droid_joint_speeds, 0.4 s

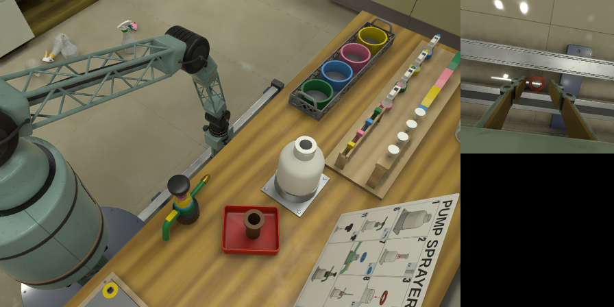R joints -3 107 62 0 11 -86, 769 37 24, 0 0 -100, 100 -1 0, 64. Torso joints 24. Base. Camera 21 -668 1597, 42 36 -83, 63 -78 -2

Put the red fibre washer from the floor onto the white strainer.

[0.00, 0.00, 0.00, 0.00, 0.00, 0.00, 0.76, 0.000, 0.000, 0.000, 0.000]
